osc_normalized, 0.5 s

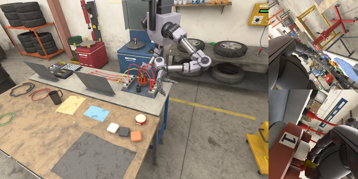R 182 -85 123, 85 51 -11, -50 86 15, 11, tips 14 33 124, 22 59 125, 5 60 125, -11 40 59, -27 38 54. L 318 585 446, -25 95 -18, -93 -19 30, 96, tips 15 12 123, 26 -105 124, 5 -106 125, -16 -106 122, -40 -102 103. Base. Camera 797 1165 1019, -29 -74 -61, -90 42 -8

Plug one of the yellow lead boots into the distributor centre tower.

[-0.010, 0.013, -0.022, -0.208, -0.087, 0.000, 1.00, 0.000, 0.000, 0.000, 0.000, 0.000, 0.000, 0.000, 0.000, 0.000, 0.000, 0.006, -0.012, -0.001, 0.011, -0.019, 0.000, 0.000, 0.000, 0.000, 0.000, 0.000, -1.00, 0.000, 0.000, 0.000, 0.000, 0.000, 0.000, 0.000, 0.000, 0.000, 0.000, 0.000, 0.000, 0.000, 0.000, 0.000, 0.000, 0.000, 0.000]
